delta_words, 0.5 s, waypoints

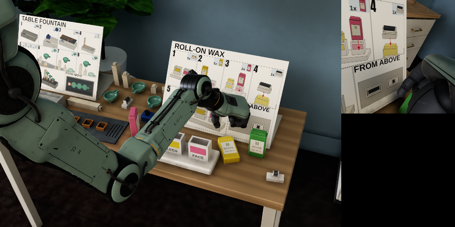R 141 842 956, -3 97 26, 99 0 15, 40, tips 19 15 149, 20 97 150, 8 52 90, -13 48 80. Camera 967, -4 64 77, 100 6 0

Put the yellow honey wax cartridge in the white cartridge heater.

R left 6 down 68 away 13 cw 1 open 1t500500500i500500500m500500500r500500500
